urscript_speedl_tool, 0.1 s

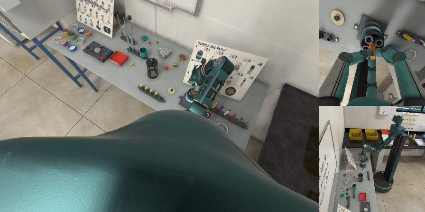R 208 674 405, 2 100 -2, 72 -3 -69, 6, tips 0 -9 152, 11 6 152, -10 6 152. Base. Head 15 67. Camera 1688, 0 92 40, 100 0 0

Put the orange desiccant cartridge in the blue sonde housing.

speedl(in_tool([-0.003, -0.001, 0.061, 0.00, 0.00, 0.00]), a=5)
rq_move(255)
set_thumb([0.000, 0.000, 0.000])
set_index([0.000, 0.000, 0.000])
set_middle([0.000, 0.000, 0.000])
set_base([0.000, 0.000, 0.00])
set_head([0.00, 0.00])
